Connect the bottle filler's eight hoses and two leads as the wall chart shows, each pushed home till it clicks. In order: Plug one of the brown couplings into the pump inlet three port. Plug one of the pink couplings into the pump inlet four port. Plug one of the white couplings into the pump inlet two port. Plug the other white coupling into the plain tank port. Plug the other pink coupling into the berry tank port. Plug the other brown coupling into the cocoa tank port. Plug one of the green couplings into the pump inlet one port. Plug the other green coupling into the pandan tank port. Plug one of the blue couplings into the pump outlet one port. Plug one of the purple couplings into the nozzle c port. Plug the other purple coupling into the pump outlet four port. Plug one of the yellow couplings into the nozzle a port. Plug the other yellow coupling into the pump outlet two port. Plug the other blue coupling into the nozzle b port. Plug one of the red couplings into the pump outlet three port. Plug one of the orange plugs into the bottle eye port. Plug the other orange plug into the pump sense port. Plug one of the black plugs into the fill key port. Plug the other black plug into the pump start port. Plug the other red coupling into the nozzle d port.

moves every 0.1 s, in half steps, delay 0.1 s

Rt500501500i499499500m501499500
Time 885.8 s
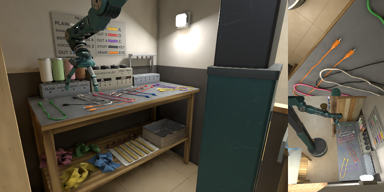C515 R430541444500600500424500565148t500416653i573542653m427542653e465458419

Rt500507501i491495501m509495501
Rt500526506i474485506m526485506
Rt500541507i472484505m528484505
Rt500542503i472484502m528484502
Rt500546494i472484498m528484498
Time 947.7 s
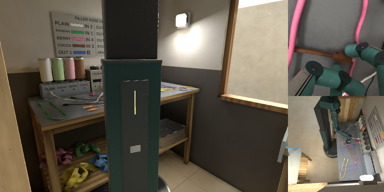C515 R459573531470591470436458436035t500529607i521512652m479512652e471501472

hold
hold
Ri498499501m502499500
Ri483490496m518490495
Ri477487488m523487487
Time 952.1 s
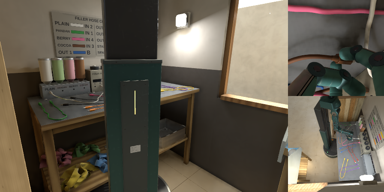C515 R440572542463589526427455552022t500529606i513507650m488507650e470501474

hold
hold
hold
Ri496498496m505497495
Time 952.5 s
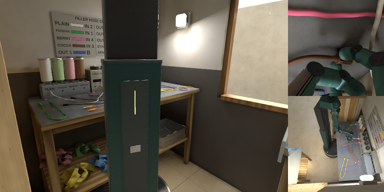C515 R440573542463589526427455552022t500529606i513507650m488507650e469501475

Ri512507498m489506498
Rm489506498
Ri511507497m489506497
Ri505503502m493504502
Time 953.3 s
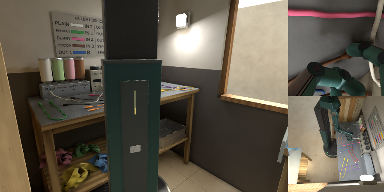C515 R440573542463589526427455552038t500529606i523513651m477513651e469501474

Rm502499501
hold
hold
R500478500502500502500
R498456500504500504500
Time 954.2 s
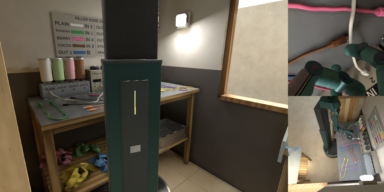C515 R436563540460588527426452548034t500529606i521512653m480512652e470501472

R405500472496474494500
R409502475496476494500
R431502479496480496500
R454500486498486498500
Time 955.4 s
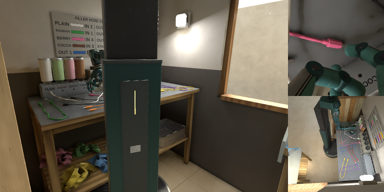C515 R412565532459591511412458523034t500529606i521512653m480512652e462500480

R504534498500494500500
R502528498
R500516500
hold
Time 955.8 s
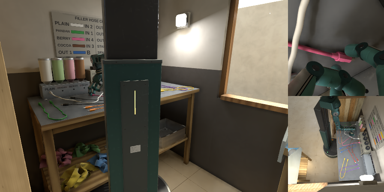C515 R413573531459591508411458518034t500529606i521512653m480512652e462500480

hold
hold
Ri491495500m509495500
Ri479488490m522487489
Ri477487486m523487486
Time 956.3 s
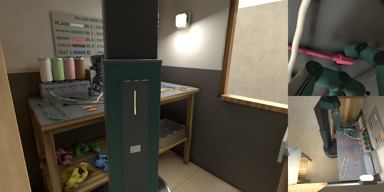C515 R413574531459591508411458518032t500529606i519511653m481511653e462500480

Ri477487484m522487484
Ri478487484m522487484
Rm522487484
hold
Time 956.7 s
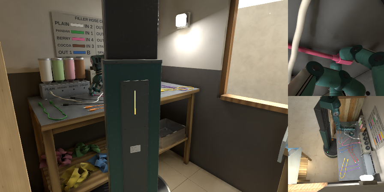C515 R413574531459591508411458518022t500529606i513508650m488507650e462500480

hold
hold
R500478500502500502500
R498454498502500504500
R486440491500504506500
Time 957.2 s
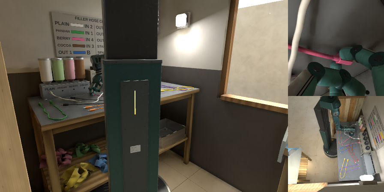C515 R413572531458590508411457518022t500529606i513508650m488507650e463500480

R467440483500510506500
R441456468502516504500
R420474455502520504500
R410484453500524504500
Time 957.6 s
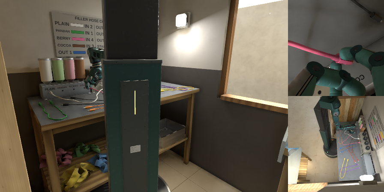C515 R406560528456589512414454524022t500529606i513508650m488507650e463500478

R415488459500530504500
R443498482500536502500
R470508505498540500500
R483512517496542498500
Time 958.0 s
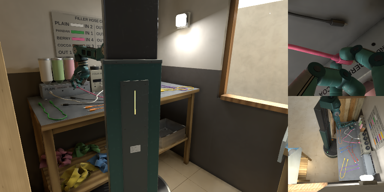C515 R389558520458588523423452541022t500529606i513508650m488507650e456499479

R487514522496542498500
R487512520498538500500
R489510516498530500500
R494506508500516498500
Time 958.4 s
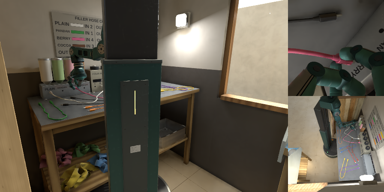C515 R386561524468589533438454564022t500529606i513507650m488507650e450497482

R500500504500506500500
hold
R502500500
hold
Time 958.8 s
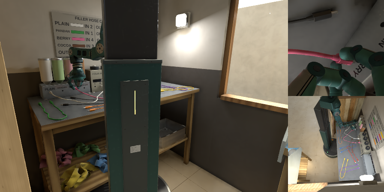C515 R385561525471589535443454569022t500529606i513507650m488507650e448497483

R498504502498500498500
R494508506496500496500
R492512510494498494500
R492514512494498494500
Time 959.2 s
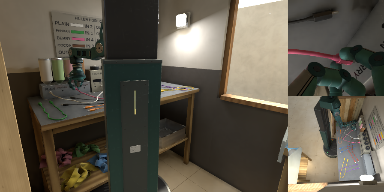C515 R385562526472590534443456569022t500529606i513507650m488507650e447496484

R494510510494500496500
R494504508
R494500506
R496500506
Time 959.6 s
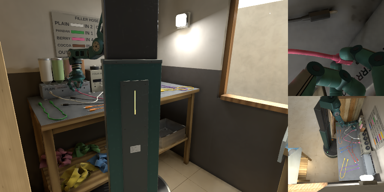C515 R383565528474592530441461570022t500529606i513507650m488507650e442494488

R496500506
R496500506
R496498506498500504500
R498498506492500512500
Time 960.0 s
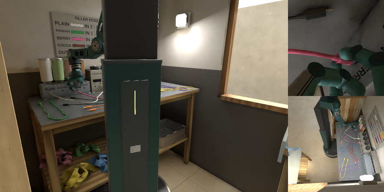C515 R382565529474592530441461570022t500529606i513507650m488507650e441493489

R498500506
R494500506504500496500
R494500506508500490500
R494500506506500494500
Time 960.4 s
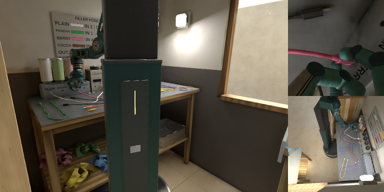C515 R382565530472592528442461571022t500529606i513507650m488507650e441493490

hold
hold
hold
R492498512494500510500
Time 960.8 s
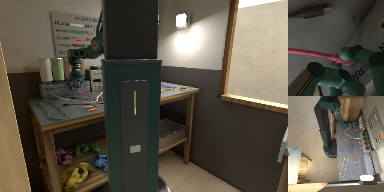C515 R382565530474592530441460570022t500529606i513507650m488507650e440492490

R487498520489500516500
R483498521498502504500
R479498519510502488500
R475496519519500481500
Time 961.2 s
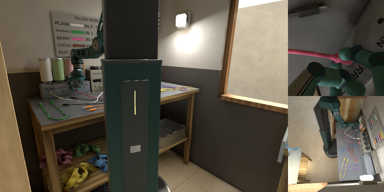C515 R381565531470592526443461572021t500529606i512507650m489507649e440492492

R473496523519500483500
R475494525506500498500
R479492527493500516500
R481492529487500526500
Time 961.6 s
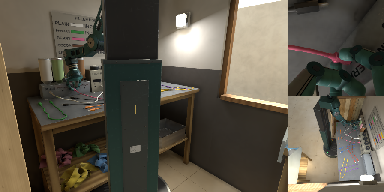C515 R380565532481593532438463569021t500529606i512507649m489507649e434489492

R479494527489502524500
R479494523504502504500
R479494519519500487500
R479494519
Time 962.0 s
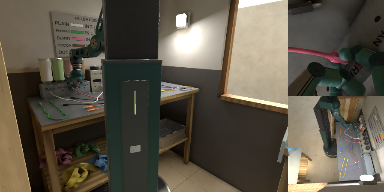C515 R380565533472593525442463572021t500529606i512507649m489507649e437490494

R481494519504502504500
R489496514
R496496506
R498498500
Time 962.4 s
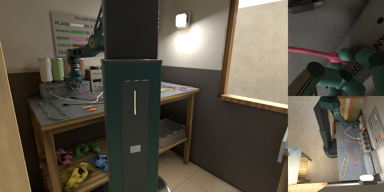C515 R379565533475592529440462571021t500529606i512507650m489507649e436490493

R502500496
hold
R502500498
hold
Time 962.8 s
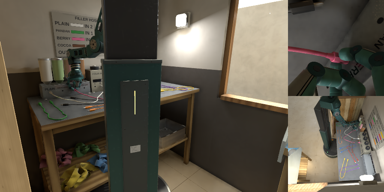C515 R380565532474592530441460571021t500529606i512507650m489507649e438491491

hold
hold
Ri486492490m515492490
Ri511507498m489507498
hold
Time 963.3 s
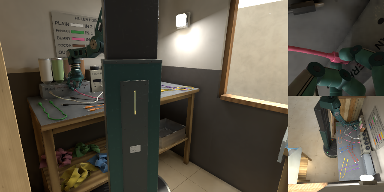C515 R380565532474592530441460570021t500529606i512507650m489507649e438491491

Ri511506497m489506497
Ri508505502m492505502
Ri501501504m498501504
Ri498499505m502499505
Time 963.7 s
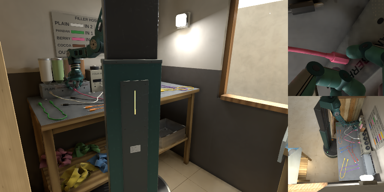C515 R380565532474592530441460570038t500529606i523513647m478513647e438491491

Ri496498503
Rm503498502
Ri498499501
hold
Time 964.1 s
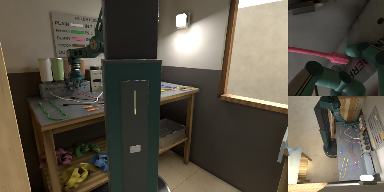C515 R380565532474592530441460570036t500529606i522512652m479512652e438491491

hold
R508502490
R517504481502500502500
R519502477504500502500
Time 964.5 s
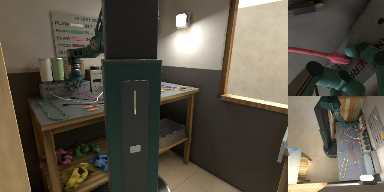C515 R380565531474592530441460570034t500529606i521512653m480512653e439492491

R517502479504502502500
R510502488
hold
hold
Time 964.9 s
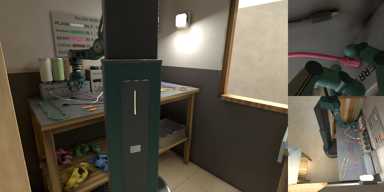C515 R384565527473591533442458570034t500529606i521512653m480512653e444495486

hold
Ri492495500m509495500
Ri483490496m517490496
Ri483490495m517490495
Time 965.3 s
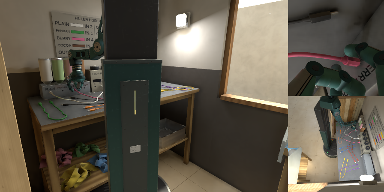C515 R384565527473591533442458570032t500529606i519511653m481511653e444495486

Ri487492495m512493495
Ri485491492m514492492
Ri483490490m516491490
hold
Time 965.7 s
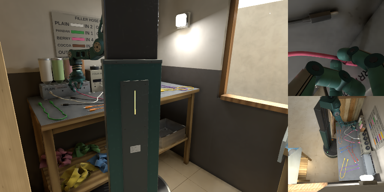C515 R384565527473591533442458570017t500529606i509505652m491505652e444495486

Rm516491490
hold
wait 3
R492498510496500506500
R485496519492500510500
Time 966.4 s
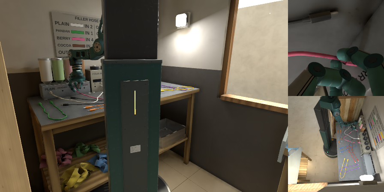C515 R384565527473591533442458570017t500529606i509505652m491505652e444495486

R481494523498500504500
R475494527508500494500
R469492531514500491500
R465492535514500493500
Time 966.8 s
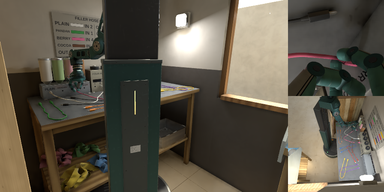C515 R383566528474592530442460571017t500529606i509505652m491505652e442493489

R465490537508500502500
R467488539499502514500
R464488541493502520500
R462488543495502520500
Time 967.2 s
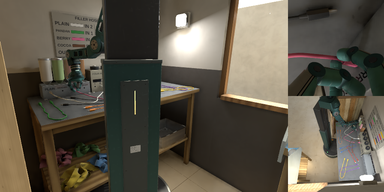C515 R383566529477592531440461570017t500529606i509505652m491505651e439492490

R462490541506502508500
R465490539516502497500
hold
R471494535506502504500
